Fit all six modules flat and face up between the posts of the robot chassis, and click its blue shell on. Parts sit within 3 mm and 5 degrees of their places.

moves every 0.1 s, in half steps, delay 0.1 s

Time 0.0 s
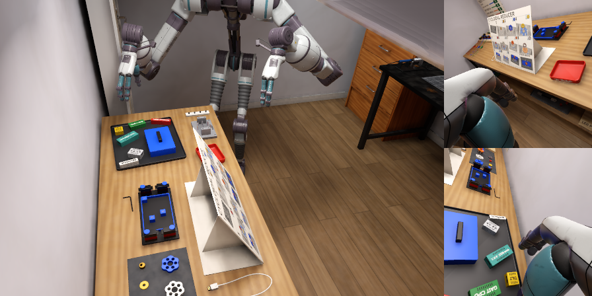C538 R404685600500600499475499403119t521486652i530630654m506630655e400707710 L556680584500600501525499597119t522514652i530370654m506370654e647685660

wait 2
B501502499
B501503498
B502505497
B502507497
B503509496
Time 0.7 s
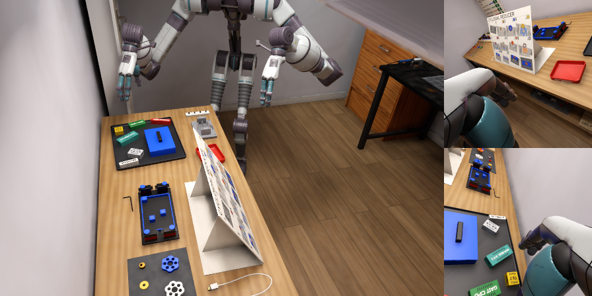C538 R404685600500600499475499403119t521486652i530630654m506630655e401707710 L556680584500600501525499597119t522514652i530370654m506370654e647685659

B503510495
B504512494
B505513493
B506515492
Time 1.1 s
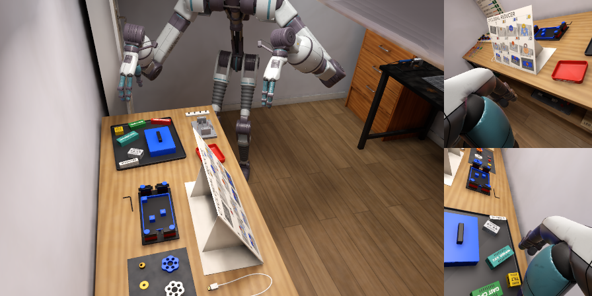C538 R405685599500600499474499404119t521486652i530630654m506630655e404707710 L558680581500600501526499596119t522514652i530370654m506370654e650685655

B506517492
B506519491
B507520490
B508521489
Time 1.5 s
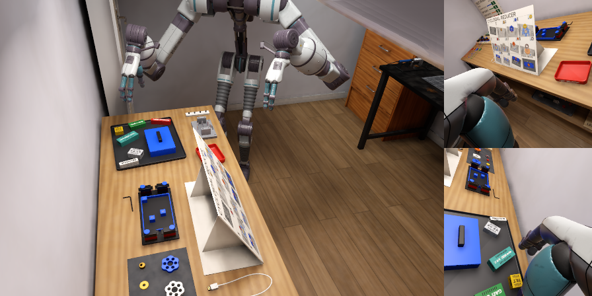C538 R408685598500600499471499404119t521486652i530630654m506630655e409707708 L560680576500600501529499596119t522514652i530370654m506370654e653685648

B508522488
B509524487
B509526487
B510527487
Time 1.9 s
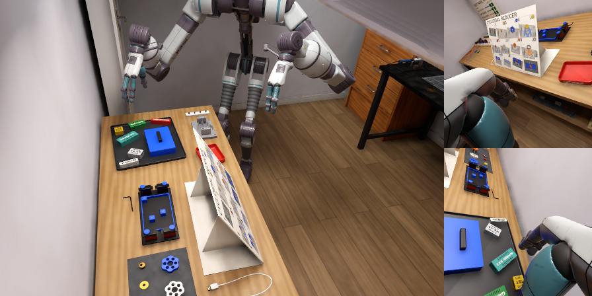C538 R411685596500600499468499405119t521486652i530630654m506630655e416707707 L562680570500600501532499595119t522514652i530370654m506370654e658685638

B510528486
B511530485
B511531484
B511532483
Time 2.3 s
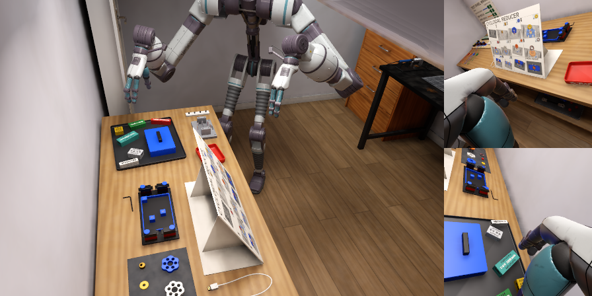C538 R415685594500600499465499406119t521486652i530630654m506630655e424707704 L565680563500600501535499594119t522514652i530370654m506370654e663685626

B512533483
B513535482
B513536482
B513537481
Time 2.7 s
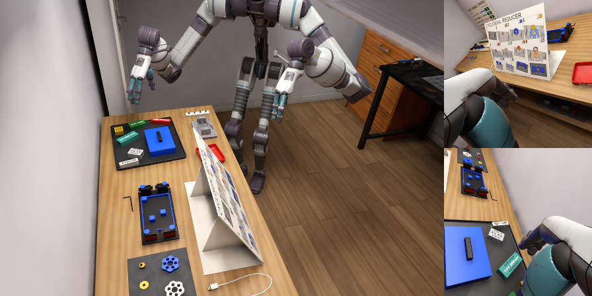C538 R419685592500600499461499408119t521486652i530630654m506630655e434707701 L567679553500600501540499592119t522514652i530370654m506370654e669685612

B513537481
B514538480
B515539480
B515540480
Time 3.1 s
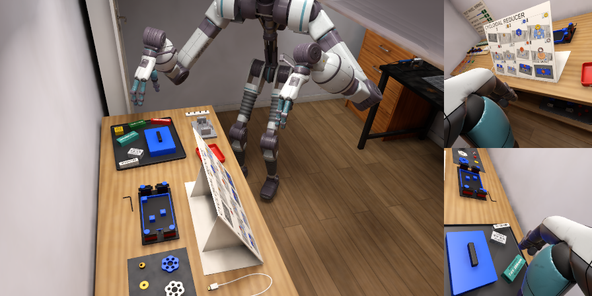C538 R425685588500600499455499411119t521486652i530630654m506630655e445707697 L570680540500600501545499589119t522514652i530370654m506370654e675685595

B515541480
B515541479
B515542478
B515542478
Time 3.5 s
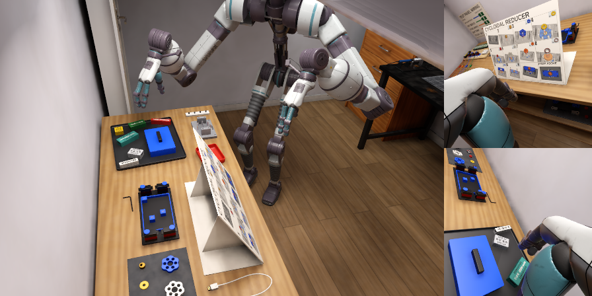C538 R429685584500600499451499413119t521486652i530630654m506630655e456707691 L572680529500600501549499587119t522514652i530370654m506370654e680685576

B516543478
B516543478
B516544478
B516544478
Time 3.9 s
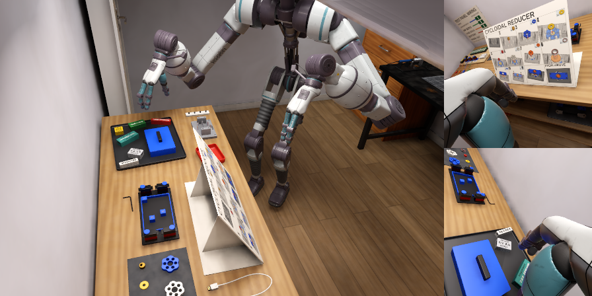C538 R434685580500600499445499416119t521486652i530630654m506630655e468707685 L574679516500600501555499584119t522514652i530370654m506370654e684685556

B516544477
B516544477
B516544477
B517544478
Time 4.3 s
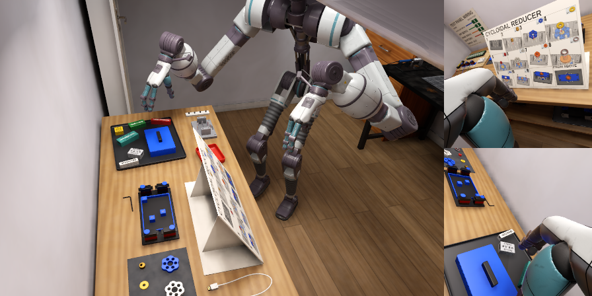C538 R439685575500600499440499420119t521486652i530630654m506630655e479707678 L575680503500600501560499580119t522514652i530370654m506370654e687685536

B517544478
B516545478
B516544477
B516544477
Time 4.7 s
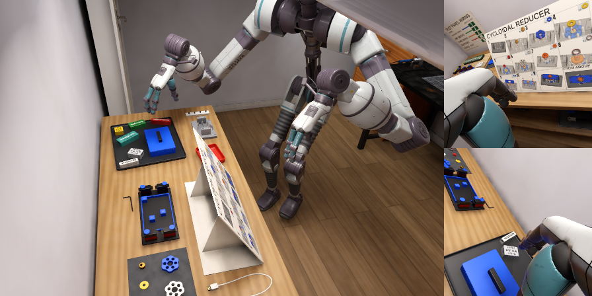C538 R445685569500600499435499424119t521486652i530630654m506630655e491707669 L574680487500600501565499576119t522514652i530370654m506370654e689685515

B516543478
B516543478
B516542478
B515542478
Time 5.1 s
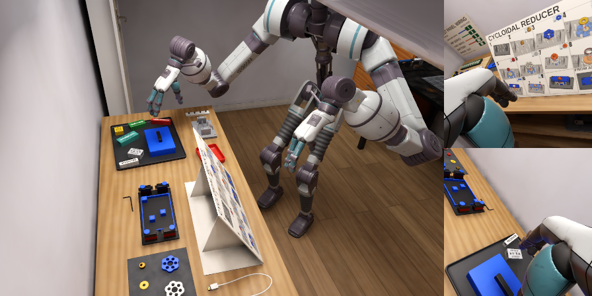C538 R449685564500600499430499429119t521486652i530630654m506630655e501707661 L573680474500600501570499571119t522514652i530370654m506370654e689685494

B515541479
B515541480
B515540480
B514540480
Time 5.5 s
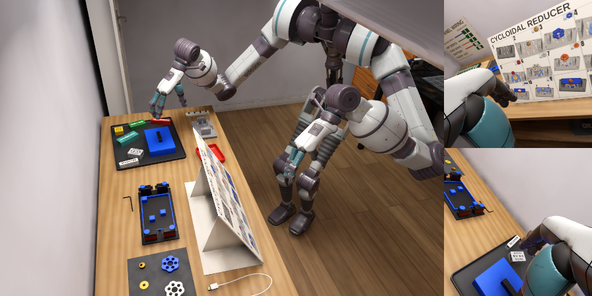C538 R452685559500600499426499432119t521486652i530630654m506630655e511707652 L572680463500600501574499568119t522514652i530370654m506370654e688685474

B514538480
B513537481
B513536481
B513536482
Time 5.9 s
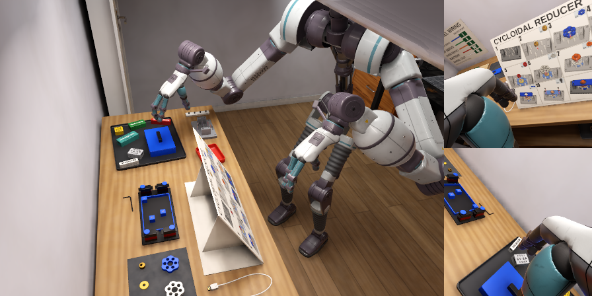C538 R456685553500600499422499437119t521486652i530630654m506630655e519707643 L569680449500600501578499563119t522514652i530370654m506370654e687685456

B513535482
B512534483
B512532483
B511531484
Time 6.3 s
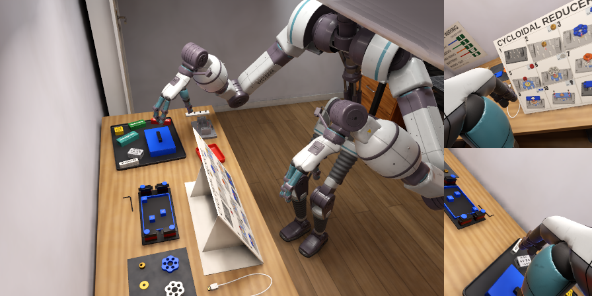C538 R459685548500600499419499441119t521486652i530630654m506630655e526707635 L566680438501600501581499559119t522514652i530370654m506370654e684685439

B511530485
B510529486
B510527486
B509526487
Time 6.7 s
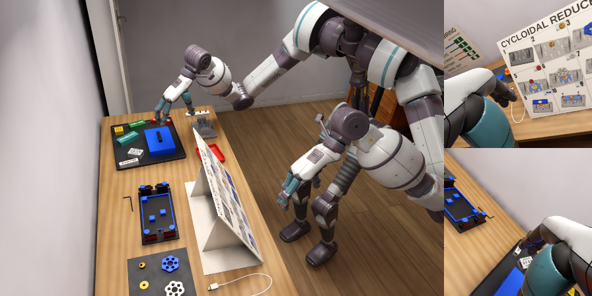C538 R460685544500600499417499444119t521486652i530630654m506630655e532707628 L564680431501600501583499556119t522514652i530370654m506370654e681685425

B509524488
B508523488
B508521489
B507520490
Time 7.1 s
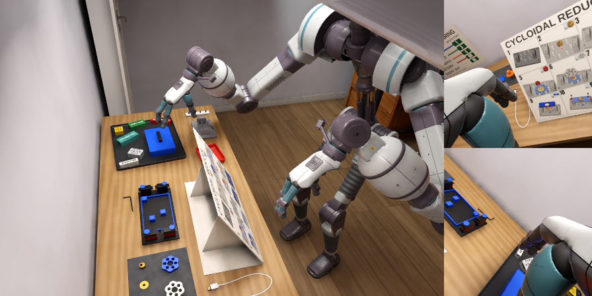C538 R462685540500600499415499448119t521486652i530630654m506630655e536707621 L561680422501600501585499552119t522514652i530370654m506370654e679685414

B506519491
B506517491
B505515492
B505513493
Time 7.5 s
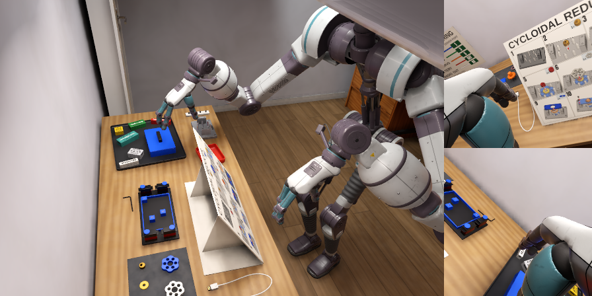C538 R463685537500600499414499450119t521486652i530630654m506630655e540707617 L559680417501600501586499550119t522514652i530370654m506370654e676685405

B504512494
B504511495
B503509496
B502507496
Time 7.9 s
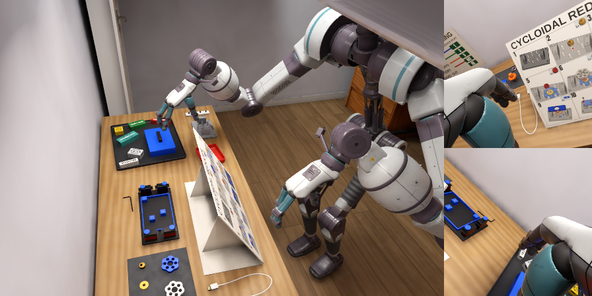C538 R464685535500600499413499451119t521486652i530630654m506630655e542707613 L558680413501600501587499548119t522514652i530370654m506370654e675685400

B502505497
B501503498
hold
hold
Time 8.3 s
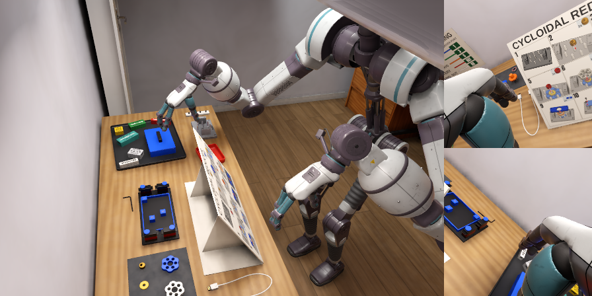C538 R464685534500600499412499452119t521486652i530630654m506630655e543707612 L557680412501600501588499548119t522514652i530370654m506370654e674685397

hold
Re497494510
Re488480536
Re479462563
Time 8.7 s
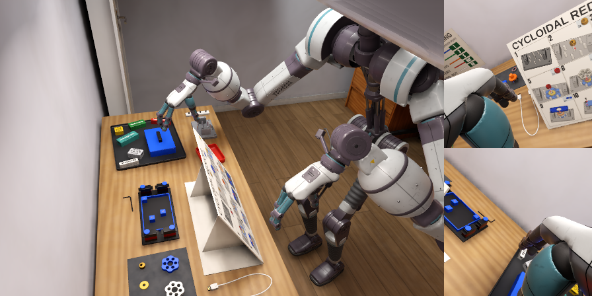C538 R464685534500600499412499452119t521486652i530630654m506630655e543706613 L557680412501600501588499548119t522514652i530370654m506370654e674685397

Re474450576
Re474446574
Re475442570
Re476440568
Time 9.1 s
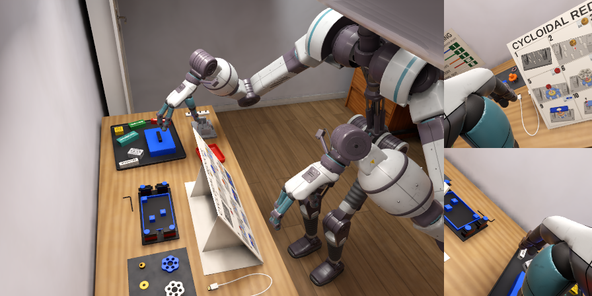C538 R464685534499600500412500452119t521486652i530630654m506630655e538697626 L557680412501600501588499548119t522514652i530370654m506370654e674685397

Re476436566
Re480434561
Re479432556
Re480430553
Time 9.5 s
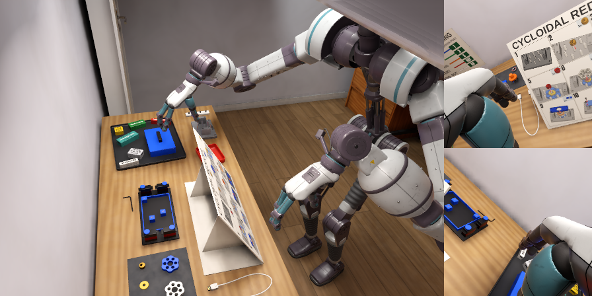C538 R464685534499600500412500452119t521486652i530630654m506630655e533685638 L557680412501600501588499548119t522514652i530370654m506370654e674685397

Re481432549
Re482430545
Re483430539
Re484432535
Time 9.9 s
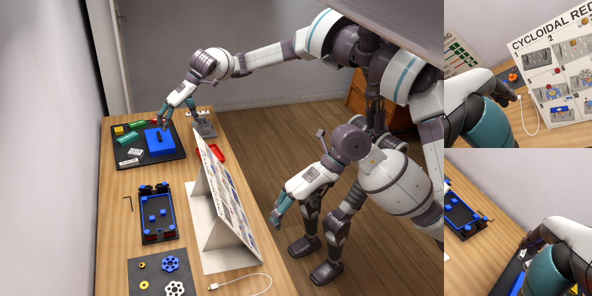C538 R464685534499600500412499452119t521486652i530630654m506630655e529671648 L557680412501600501588499548119t522514652i530370654m506370654e674685397

R499498502e487434532
Re492452523
hold
hold
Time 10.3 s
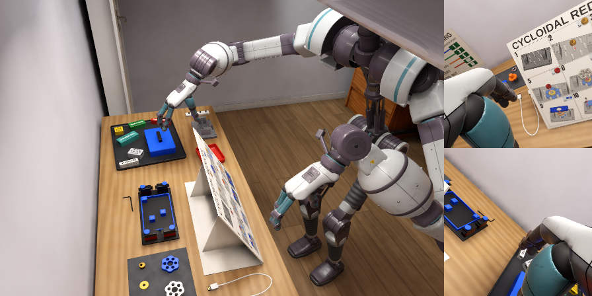C538 R464685534499600500412499452119t521486652i530630654m506630655e526659654 L557680412501600501588499548119t522514652i530370654m506370654e674685397

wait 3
Ri501500500
Ri502500500m502500500
Ri503500500m503500500
hold
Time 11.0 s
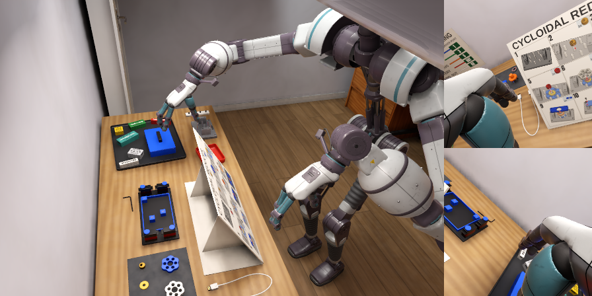C538 R464685534499600499412499452119t521486652i531629654m506630655e526658654 L557680412501600501588499548119t522514652i530370654m506370654e674685397

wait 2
Ri501500500
hold
L487496509t500497501i500503501m500503500
L463486532500504500500t500494501i500506501m500507500
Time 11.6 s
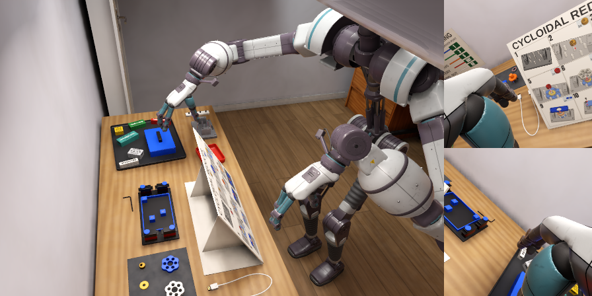C538 R464685534499600499412499452119t521486652i534629654m509630655e526658654 L557680412501600501588499548119t522514652i530370654m506370654e674685397

L439478550500506500500t500491501i500509501m500510500
L429474558500508500500t500489501i500510500m500511500
L429472556500506500500t500489500i500510500m500511500
L431472556500506500500t500489500i500510500m500511500e402486501
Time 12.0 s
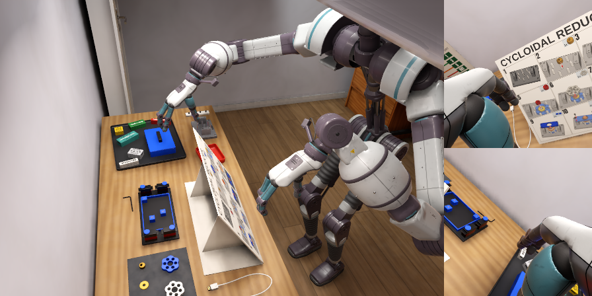C538 R464685534499600500412499452119t521486652i534629654m509630655e526658654 L545675422501600501590499544101t522503653i530382655m506381654e659686398

L431472556499506502500t500490500i500511500m500511500e413468492
L431474556499508502500t500490500i500511500m500511500e416472498
L431474556499508502500t500489500i500511500m500511500e417470503
L431474558502508501500t500490500i500510500m500511500e419462499
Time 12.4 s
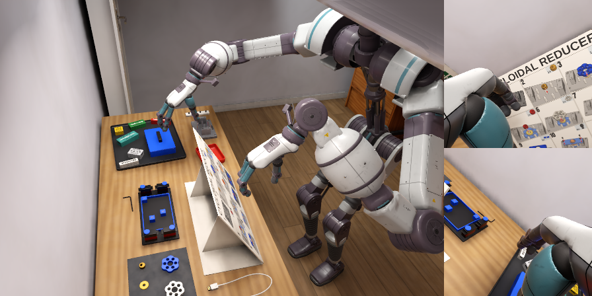C538 R464684534499600500412499452119t521486652i534629654m509630655e526658654 L533670431501600500591499541078t522492653i530394655m506393654e639682398

L431472556502506501500t500491500i500511500m500511500e418464505
L432472554501506502500t500491500i500511500m500511500
L431474556499508502500t500491500i500511500m500511500
L431472556499508502500t500491500i500506500m500505500
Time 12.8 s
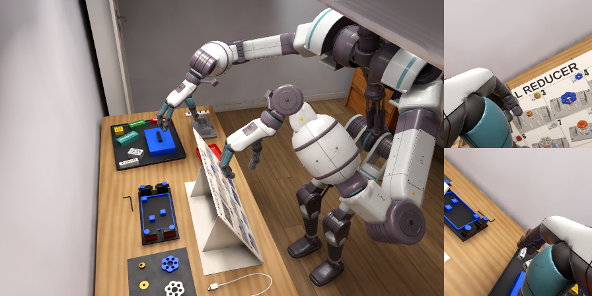C538 R464685534499600500412499452119t521486652i534629654m509630655e526658654 L517664444501600500593499536049t522479654i530409655m506409655e622676400

L432480544499508502500t500490500i500506500m500505500
L433494518499508502500t500498499i500504499m500502499
L435506495499510502500t501488497i500512497m500507498
L436510483501510502500t500499500i500501500m500502500
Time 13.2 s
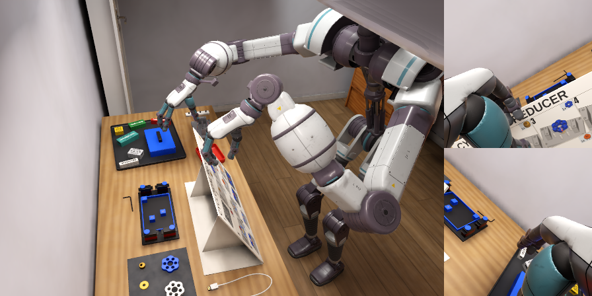C538 R464685534499600500412499452119t521486652i534629654m509630655e526658654 L504662451501600500595499530034t522470653i530416654m506415654e607673406

L437510481501510502500t500496499i500501500
L436510483501510502500t501486497i500507498m500504499
L447508488499508502500t499501501i500498501m500500501
L471504492t500496500i500502500m500502500
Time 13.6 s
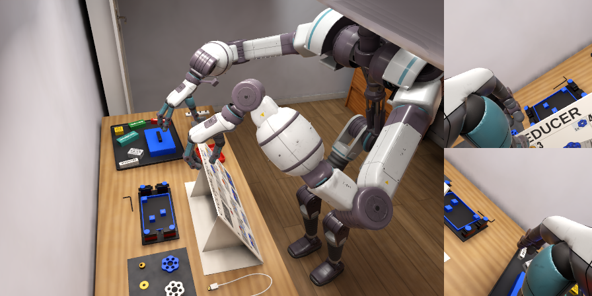C538 R464685534499600500412499452119t521486652i534629654m509630655e526658654 L491663448501600500597499523018t523460651i530423653m506419653e602671408

L493502496499502502500t499509502i500493502m500497501
hold
hold
L514520504t500500501i500501500m500501500
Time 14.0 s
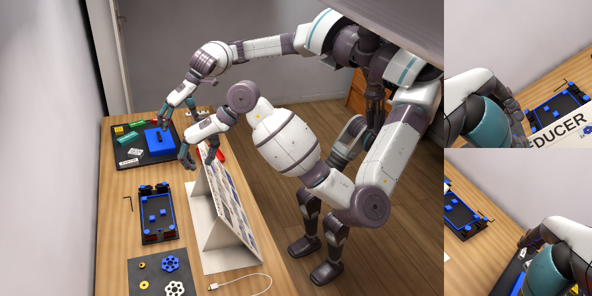C538 R464685534499600499412499452119t521486652i534629654m509630655e526658654 L489664448500600500598500522028t522466653i530418655m506417654e601670409

L525542507t500495500i500505500m500505500
L533556509t500495500
L531548508t500495500i500505500m500505500e539526492
L521530508t500496500i500505500m500505500
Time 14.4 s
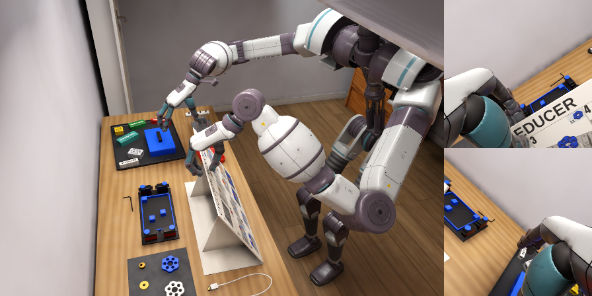C538 R464685534499600499412499452119t521486652i534629654m509630655e526658654 L493672449500600500598500522021t522462653i530422655m506421654e606675409

Li500505500m500505500
Lt500496500i500505500m500505500
Lt500496500i500506500m500505500
Lt500496500i500506500m500505500
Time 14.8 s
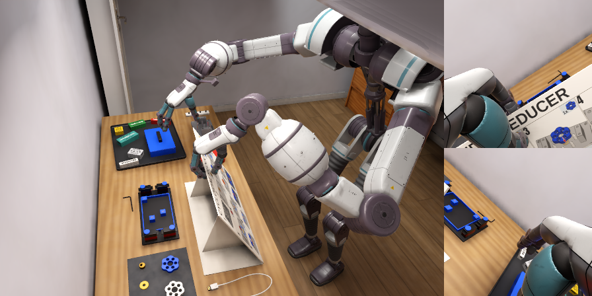C538 R464685534499600499412499452119t521486652i534629654m509630655e526658654 L495674450500600500598500522012t522459653i530427655m506426654e609677408

Lt499496500i500506500m500505500
Lt499500500i500501500m500505500
Li500500499m500505500
Lt500495498i500506498m500500499
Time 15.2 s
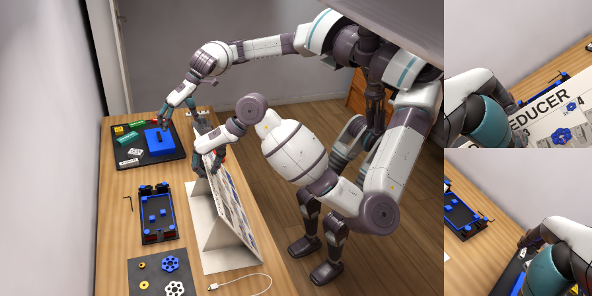C538 R464685534499600499412499452119t521486652i534629654m509630655e526658654 L495674450500600500598500522005t522457654i530430656m506433655e609677408

L508498500t501490497i500509497m500500498
L524488504t501487496i500510497m500502498
L543478509
L560472514i499507498
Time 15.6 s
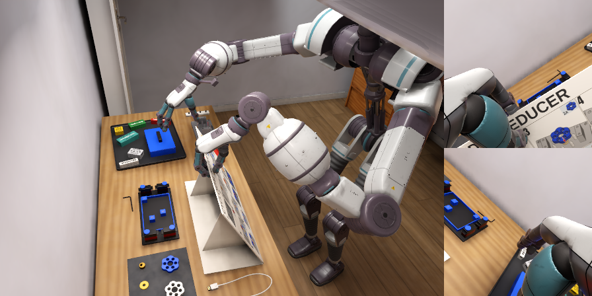C538 R464685534499600499412499452119t521486652i534629654m509630655e526658654 L498673450500600500598500522001t522455653i530434654m506433654e610677407

L572470517500502500500
L578474519
L560468514
L533452507m500503498e494472484
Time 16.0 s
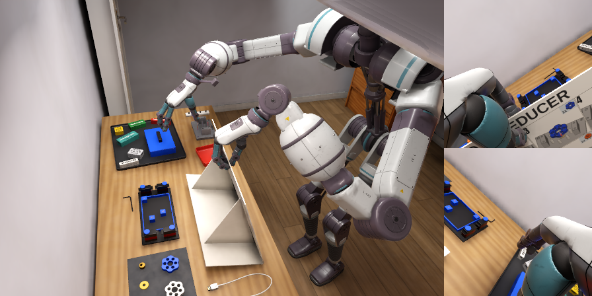C538 R464685534499600499412499452119t521486652i534629654m509630655e526658654 L510668453499600500598501521000t522453652i529434654m506433654e615677404

L508436502e481438470
L498428499e478422465
L503434482e497416456
L513446450e525434453
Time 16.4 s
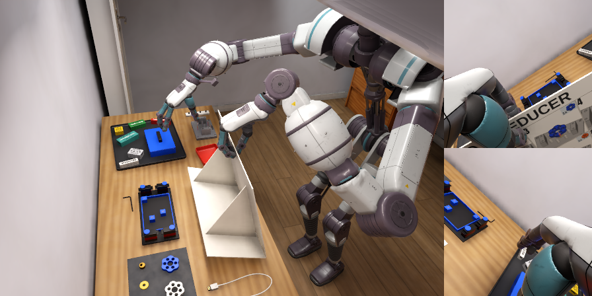C538 R464685534499600499412499452119t521486652i534629654m509630655e526658654 L514657454500600500598500521000t521453652i529434654m506433653e614668399

L521462419e552458454
L527476399
L527486391
L527492389
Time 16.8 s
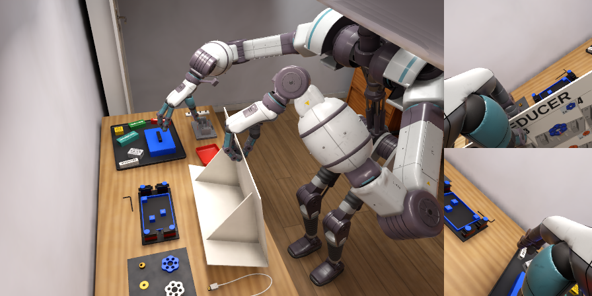C538 R464685534499600499412499452119t521486652i534629654m509630655e526658654 L518649437500600500598500521000t521453652i529434654m506433653e622658391

L527494391
L527496391
L527496391
L527498391
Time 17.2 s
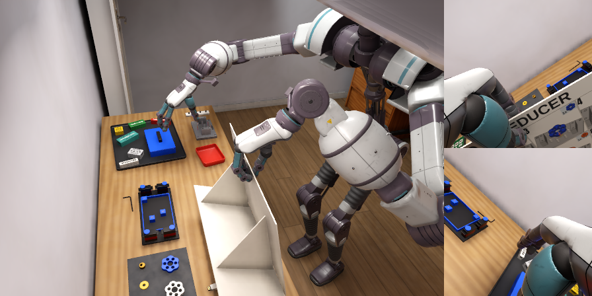C538 R464685534499600499412499452119t521486652i534629654m509630655e526658654 L524648415500600500598500521000t521453652i529434654m506433653e637656385

L529498392
L527502391
L526506393
L525510397e543500495
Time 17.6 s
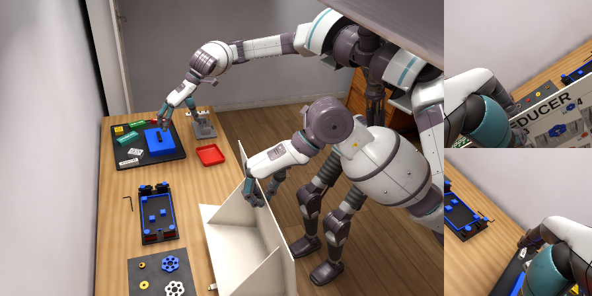C538 R464685534499600499412499452119t521486652i534629654m509630655e526658654 L529648393500600501598500521000t521453652i529434654m506433653e649654381

L525516407
L521526419
L515530436
L513538452
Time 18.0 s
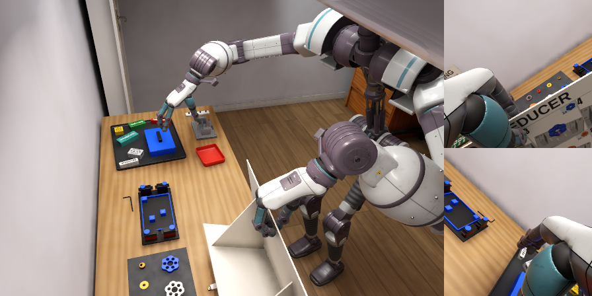C538 R464685534499600499412499452119t521486652i534629654m509630655e526658654 L534653375500600501598500521000t521453652i529434654m506433653e657654380

L509540467
L505538483
L502528492
hold
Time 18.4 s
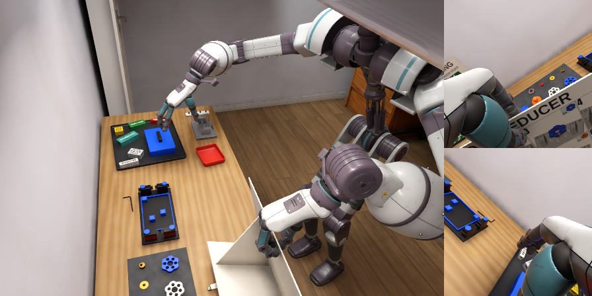C538 R464685534499600499412499452119t521486652i534629654m509630655e526658654 L535660369500600501598500521000t521453652i529434654m506433653e662655381

L500502500
hold
hold
R492508521500492500500t500503501i500494501m500497500
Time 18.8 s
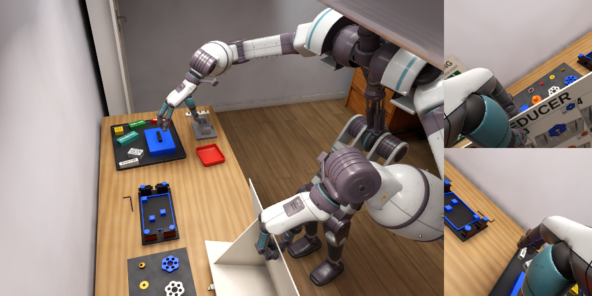C538 R464685534499600499412499452119t521486652i534629654m509630655e526658654 L535662369500600500598500521000t521453652i529434654m506433653e663656381

R482514543501484498500t500506501i500490501m500493500
R469522568501474498500t500510501i500488500m500490500
R464528582498468499500t500511501i500489500m500489500
R459532591498464499500t500511500i500490500m500489500
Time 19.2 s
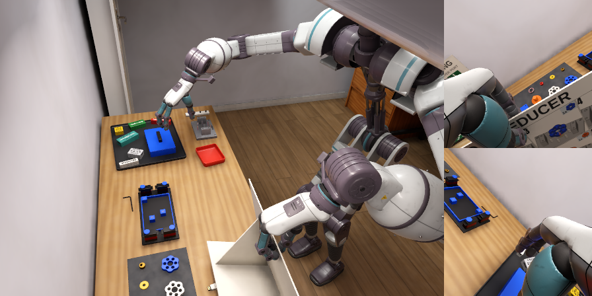C538 R460688543500600500420500441105t522494653i534617655m509622654e529654661 L535662369500600501598500521000t521453652i529434654m506433653e663656381

R459532593498462499500t500511500i500490500m500489500
R457530592500462500500t500511500i500489500m500489500
R457532592500462500500t500511500i500489500m500489500
R457532592499462498500t500511500i500489500m500489500
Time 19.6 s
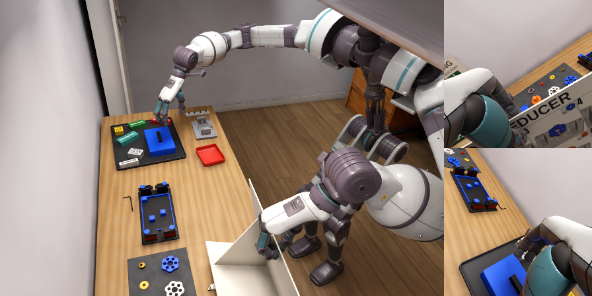C538 R452695561500600500438500422079t522508653i534605655m509608654e537644672 L535662369500600500598500521000t521453652i529434654m506433653e663656381

R457532592499462498500t500510500i500489500m500489500
R457534592500462500500t500509500i500489500m500488500
R458538590500462500500t500509500i500495500m500488500e497508495
R458542590500462500500t500509500i500495500m500494500
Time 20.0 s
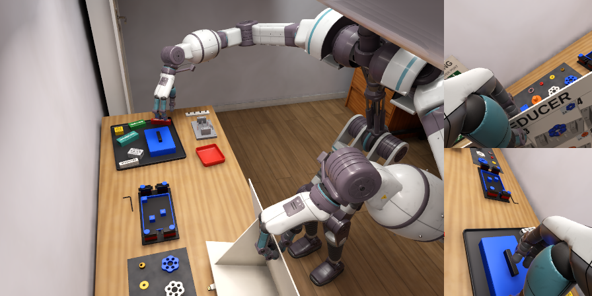C538 R444701578500600500458500409056t522518653i534593655m509596655e539642675 L535662369500600500598500521000t521453652i529434654m506433653e663656381

R460546591500462500500t500509500i500496500m500495500
R463552583502464501500t500502500i500497500
R469556570502470501500t501512497i499491498m500491498
R478554546502480499500t500501500i500499500m500498500
